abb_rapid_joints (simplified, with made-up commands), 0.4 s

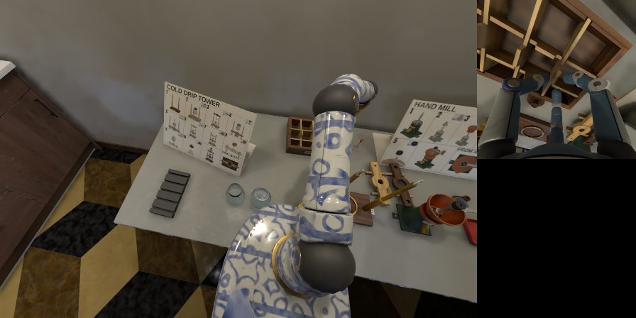R joints -7 65 -42 70 47 60 47, 628 -146 92, 2 2 -100, 4 -100 -2, 26, tips 0 -21 146, 18 11 146, -18 11 147. Torso joints 586. Base. Head 12 60. Camera 6 164 813, 49 10 -87, 21 -98 0
MoveAbsJ [-6.9,65.4,-41.8,70.1,46.5,60.1,47.5], v10, fine, tool0;
g_MoveTo 25.7;
Set_thumb [0.0,-20.9,146.5];
Set_index [17.8,10.6,146.4];
Set_middle [-17.9,10.8,146.6];
Set_torso [585.6];
Set_base [0.0,0.0,0.0];
Set_head [11.9,60.1];

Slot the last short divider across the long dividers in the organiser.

MoveAbsJ [-13.6,53.2,-47.3,81.9,42.5,62.9,46.3], v300, fine, tool0;
g_MoveTo 26.1;
Set_thumb [0.0,-21.6,146.9];
Set_index [17.1,10.3,146.2];
Set_middle [-17.7,10.8,146.7];
Set_torso [584.0];
Set_base [-0.1,0.0,0.0];
